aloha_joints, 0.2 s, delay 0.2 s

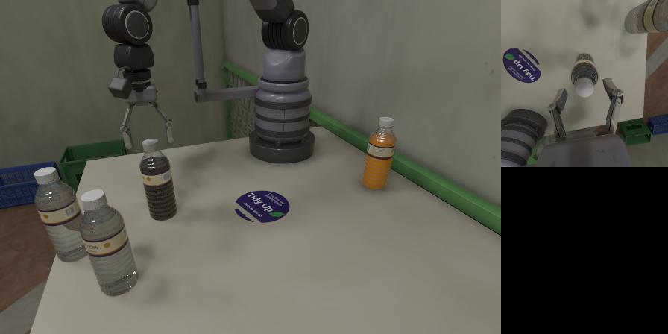R joints 58 41 106 0 34 -58, 233 -372 926, 0 0 -100, 0 -100 0, 62. Camera 796 -336 1142, -85 25 -47, 29 96 -2
[1.010, 0.713, 1.842, -0.001, 0.587, -1.009, 0.67]

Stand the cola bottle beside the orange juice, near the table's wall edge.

[1.011, 0.721, 1.847, 0.003, 0.571, -1.013, 0.67]
